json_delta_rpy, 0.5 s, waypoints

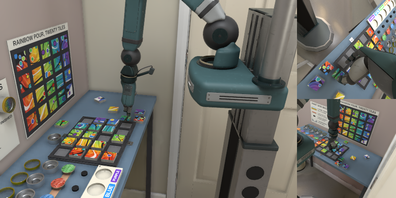R 379 -102 97, 4 -62 -78, 12 78 -61, 32, tips 15 15 124, 15 79 125, 6 43 74. Base. Camera 227 899 593, 7 -91 -41, -100 -9 2

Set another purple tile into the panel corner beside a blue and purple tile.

{"arm": {"position": {"x": -12.1, "y": -63.7, "z": -9.3}, "rotation": {"roll": 10.6, "pitch": -18.6, "yaw": -45.7}, "grip": 0.34, "thumb": {"thumb_x": 0.2, "thumb_y": 0.2, "thumb_z": 0.0}, "index": {"index_x": 0.0, "index_y": 0.1, "index_z": 0.0}, "middle": {"middle_x": 0.0, "middle_y": 0.3, "middle_z": -0.3}}, "base": {"forward": 0.2, "left": 0.0, "turn_left": 0.0}}
